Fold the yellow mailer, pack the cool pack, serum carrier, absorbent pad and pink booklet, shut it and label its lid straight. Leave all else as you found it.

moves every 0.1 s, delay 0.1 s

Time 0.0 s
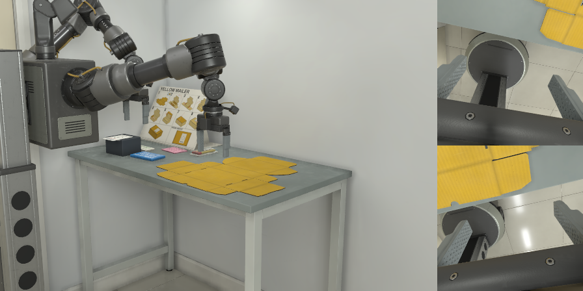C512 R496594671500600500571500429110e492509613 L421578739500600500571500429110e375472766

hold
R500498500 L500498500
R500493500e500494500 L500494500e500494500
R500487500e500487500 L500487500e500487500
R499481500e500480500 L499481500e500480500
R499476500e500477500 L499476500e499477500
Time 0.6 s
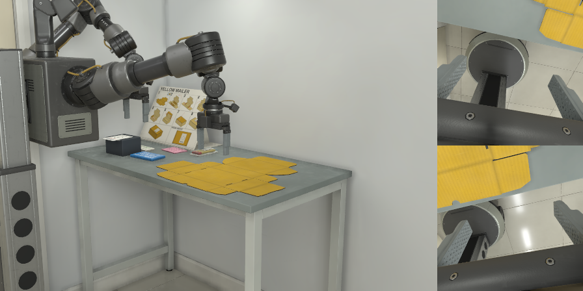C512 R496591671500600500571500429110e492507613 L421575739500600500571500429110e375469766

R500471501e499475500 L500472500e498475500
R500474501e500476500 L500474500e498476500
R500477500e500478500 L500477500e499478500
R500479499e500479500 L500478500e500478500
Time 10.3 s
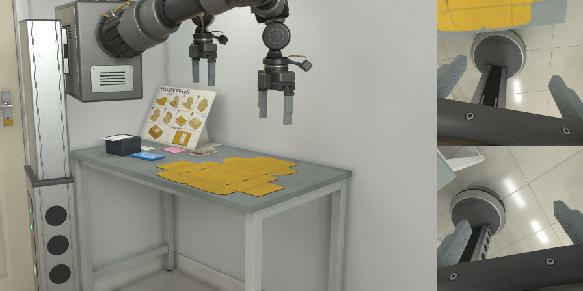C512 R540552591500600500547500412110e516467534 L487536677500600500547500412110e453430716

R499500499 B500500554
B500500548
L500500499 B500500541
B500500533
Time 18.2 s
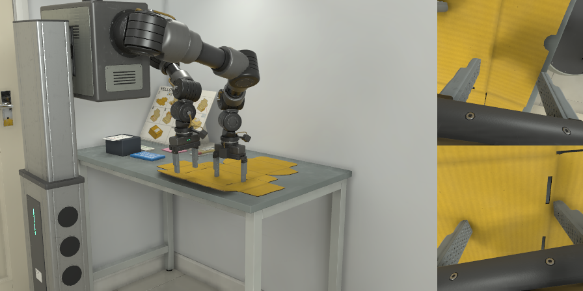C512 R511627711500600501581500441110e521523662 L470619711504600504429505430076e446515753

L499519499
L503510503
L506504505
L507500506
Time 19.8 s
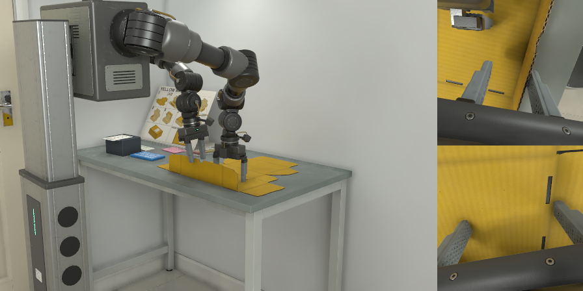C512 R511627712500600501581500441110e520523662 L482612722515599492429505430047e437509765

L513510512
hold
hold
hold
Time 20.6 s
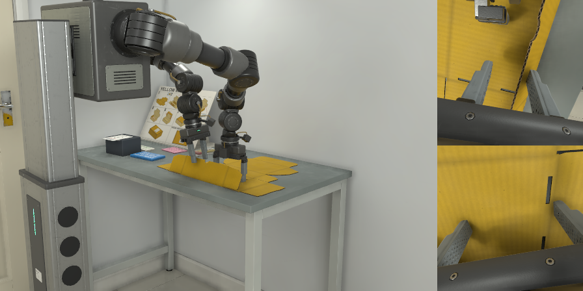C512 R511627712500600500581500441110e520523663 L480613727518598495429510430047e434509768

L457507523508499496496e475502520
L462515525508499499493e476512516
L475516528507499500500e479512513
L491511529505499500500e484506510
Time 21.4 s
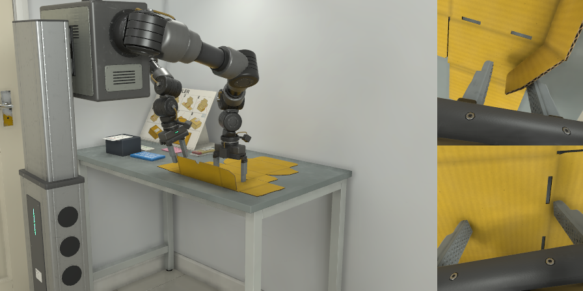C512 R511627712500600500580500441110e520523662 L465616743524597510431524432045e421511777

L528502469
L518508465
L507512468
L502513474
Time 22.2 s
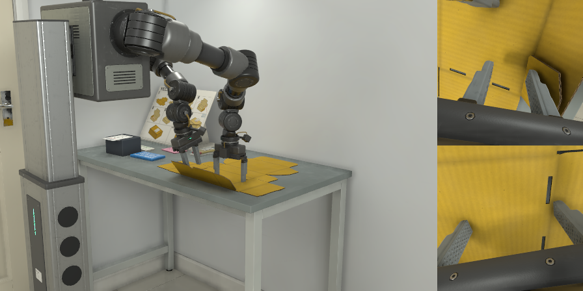C512 R511627712500600500580500441110e520523662 L477619725523597511431524432045e437516763

L492489543e475483528
L483495542499497500506e471486529
L490501537497485499500
L503504532494473499508
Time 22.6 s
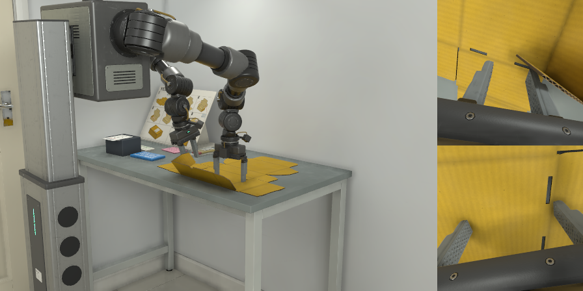C512 R511627712500600500580500441110e520523662 L473615739524597511432524431047e428511773

L514505526492465499500
L518505524492464499505
L519505524492463499500e498510499
L518506524492463499506e500508498
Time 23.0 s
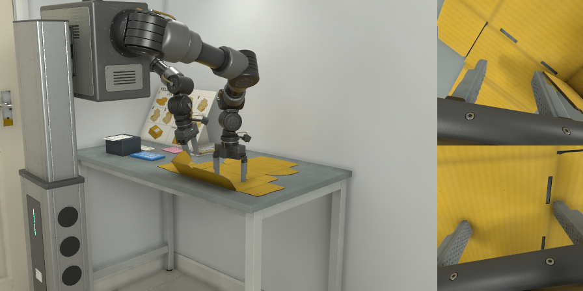C512 R511627712500600500580500441110e520523662 L476616750521597511468518407060e423513776

L518505524492463498500e501508497
L519505522492464498505
L519505522492464499500
L518506522492464499505
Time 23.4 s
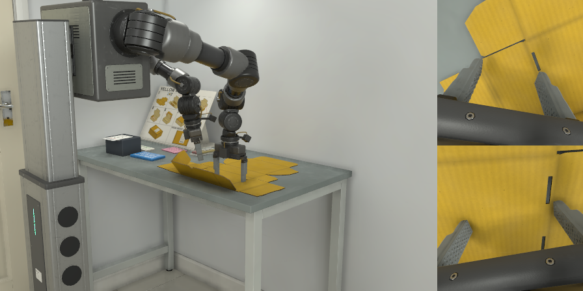C512 R511627712500600500580500441110e520523662 L482618760518598510519507402071e423517775

L519506523492464498500
L517505522493466498500
L512503515495478499500
L506502506498491500500
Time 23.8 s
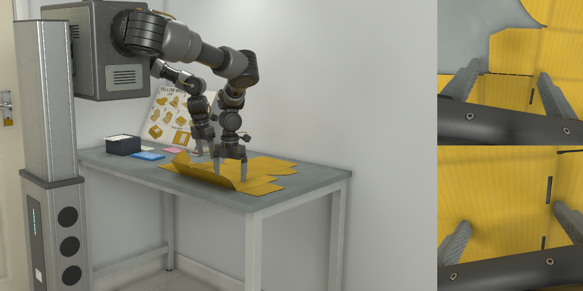C512 R511627712500600500580500441110e520523662 L489619768516598507563496423076e425522771

L502502501
hold
hold
hold
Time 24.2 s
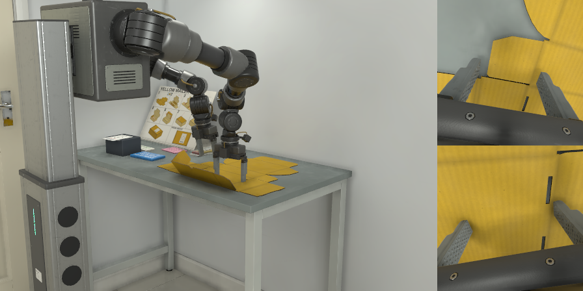C512 R511627712500600500580500441110e520523662 L490619769515599507570494428076e426523771

hold
L502503502
hold
hold
hold
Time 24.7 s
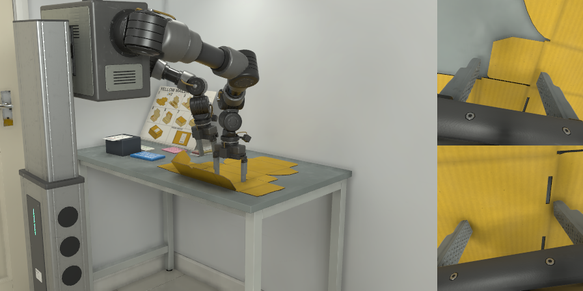C512 R511627712500600500580500441110e520523662 L490620770516599507569494428076e426523770

L504513500
L507524500500501501500e511511486
L506524499
L505514500500501500500
L505506497
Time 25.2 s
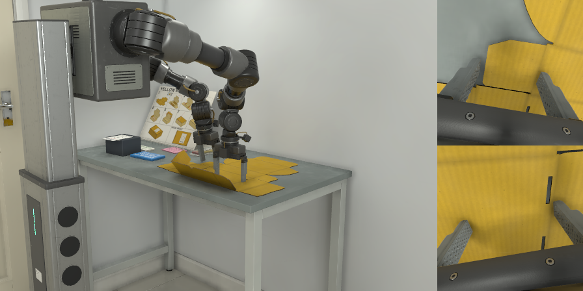C512 R511627712500600500580500441110e520523662 L491626769515599507569495427076e429526766

L506503495
L506501495
L505499497
L505494497
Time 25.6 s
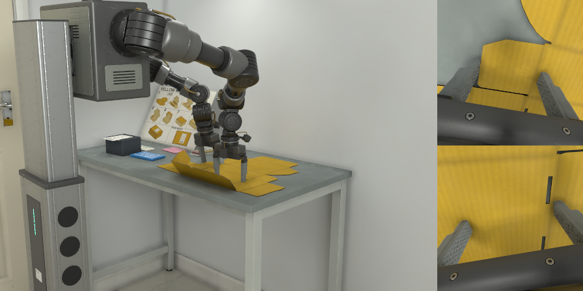C512 R511627712500600500580500441110e520523662 L492627768515599508569495427077e430527765

L505490497
L506485496
L507483495
L509482493
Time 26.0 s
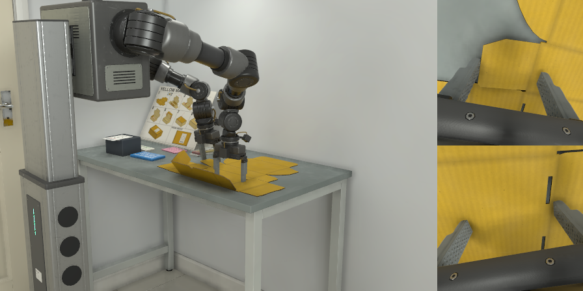C512 R511627712500600500580500441110e520523662 L492623768515599508569496427077e430525766

L509485493
L502499500
L494514509
L492526511
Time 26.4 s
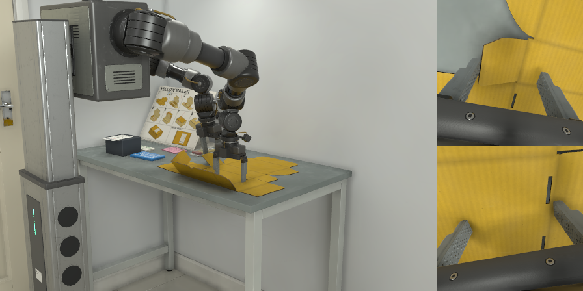C512 R511627712500600500580500441110e520523662 L494617766515599508568495427077e430522767

L496529508e499514495
L503520500
L507507495500500500493
L507495495
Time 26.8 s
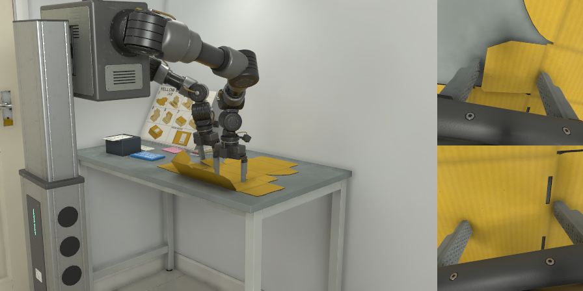C512 R511627712500600500580500441110e520523662 L492626769515599507568494427076e429527766

L504487498499500500468
L507476494495501496500
L513469487492503493471
L520473479491503492500
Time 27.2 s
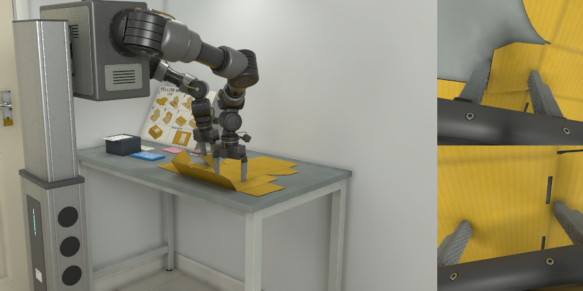C512 R511627712500600500580500441110e521523662 L491621769516599506569494428046e428524769

R500513499 L525482476491502494500
R500513499 L526495475492501499500
R500513498 L527506475493500503500e533501471
L526518475493500507500
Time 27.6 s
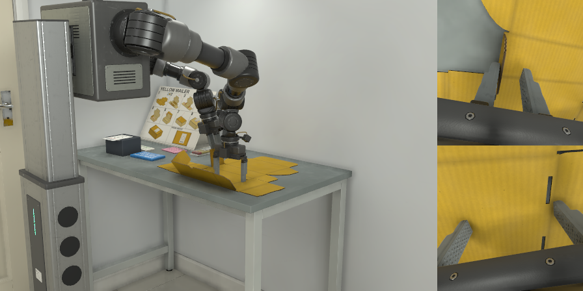C512 R511627712500600500580500441110e520523662 L500613760524597495565480427028e428521769

L524524478493500508500
L517527483495500506500
R502511498500499500494 L511524490497500503500e524514454
R512500499501501500500 L506516497
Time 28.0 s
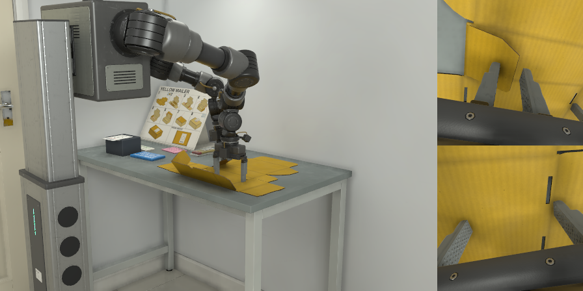C512 R511627712500600500580500441110e520523662 L509620751515598486567479429028e445525749

R526488500503504499479 L502505501
R546483502506507498500 L496488503501499500500
R559484501508508497487 L489471504502500499506e475483548
R565489499508509496500 L482460498503505496500e465486556
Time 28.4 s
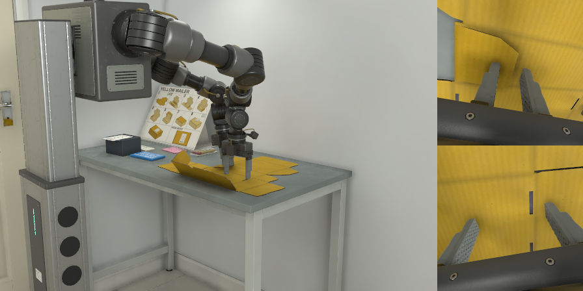C512 R520623712501600504577502437089e525520658 L510623750514598485568480429028e446526746

R564490500508509496500 L478457491504512494516e461489551
R546494501506506497500 L480469485505521492500e470490537
R522498500 L486487482505529493511e483494519
L491501479505533494500e491498508
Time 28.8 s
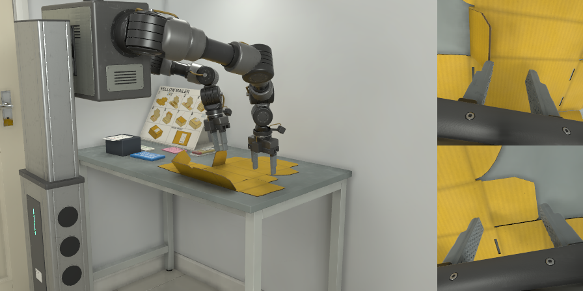C512 R544619713507599514570505429076e531518651 L502607747519597488555479419044e432521766

L493505479504534494510e496499504
L493505479504534494500
L493505479504534494511
L493506479505535493500
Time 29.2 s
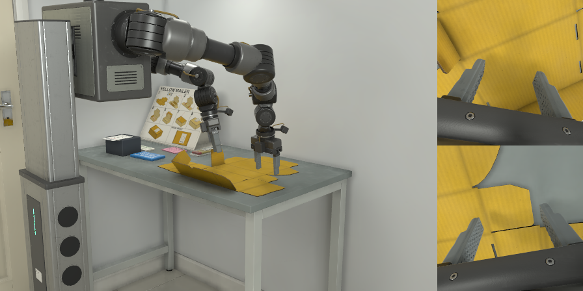C512 R545620712507599515570505429076e531518651 L499608739522596485511483402065e430520768

L493506479505534493511
L493506480505534494500
L493507480504533494509e505496497
L494515481504532494500
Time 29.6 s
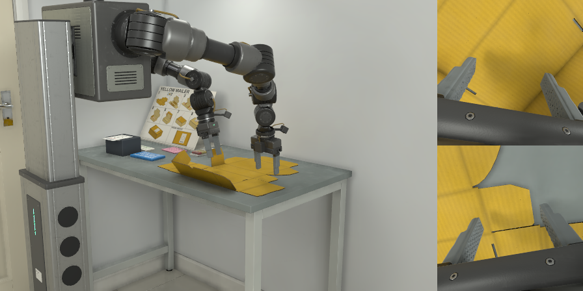C512 R545619713507599515570505429076e531518651 L497610731522596482462491408087e430519768

R500500500 L494525482504530494500
L495533487503521496500
L498533494501510498500
L499526499
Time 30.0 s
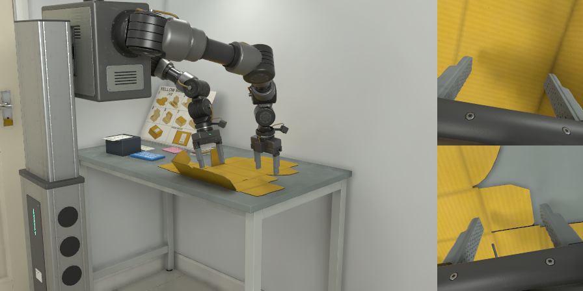C512 R545619713507599515570505429076e531518651 L494619724521595478429499430097e433522765

L500516500
L500509500
L500507500
L500509500
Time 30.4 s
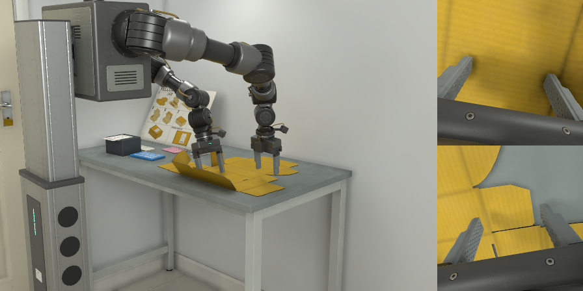C512 R545619713507599515570505429076e531518651 L494626724521595478428500431096e433527763

L500511500
L499512500
hold
hold
hold
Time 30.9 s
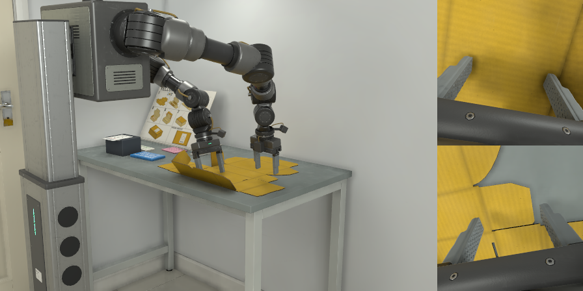C512 R545619712508599515570505429076e531518651 L494626724522595477428500431096e433528763

hold
R502502502
R503502502
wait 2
R501514502500501500500
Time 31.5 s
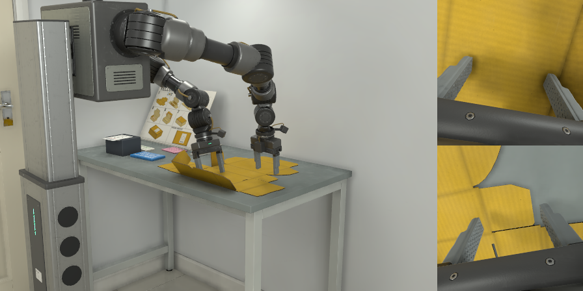C512 R545619713508599515570505429076e531519651 L494626724522595477428500431096e433528763

R501525503
R500524502
R501514502
R499506505
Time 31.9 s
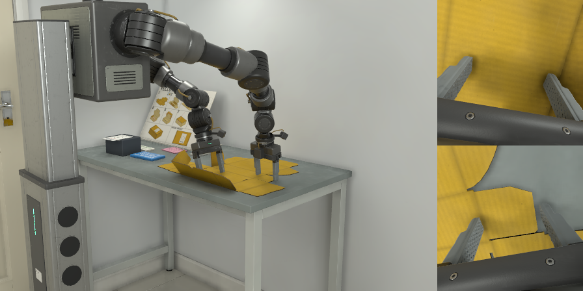C512 R545626713508599515569505428076e528524653 L494626724522595477428500431096e433528763

R496503507
R495502507
R497499506
R498495504
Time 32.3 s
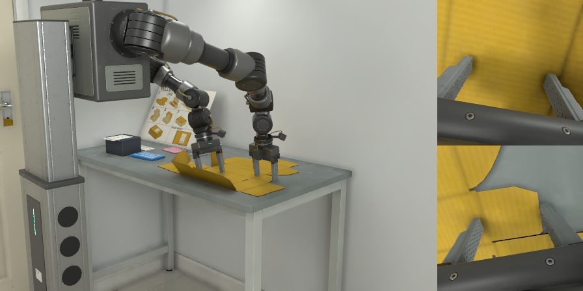C512 R544627714509599514569504428077e526525655 L494626724522595477428500431096e433528763

R498490504e505489498
R497485506
R496483507
R494482509
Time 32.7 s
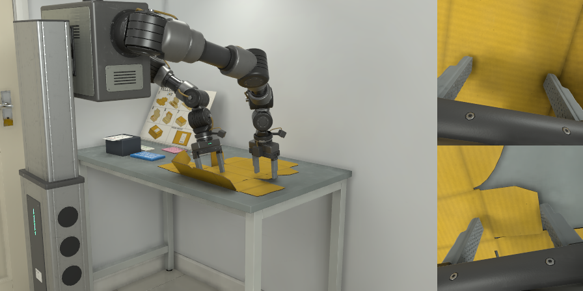C512 R544623714509599514569504428077e528521655 L494626724521595477428500431096e433528763

R494485509
R501497502
R508513493
R511526491
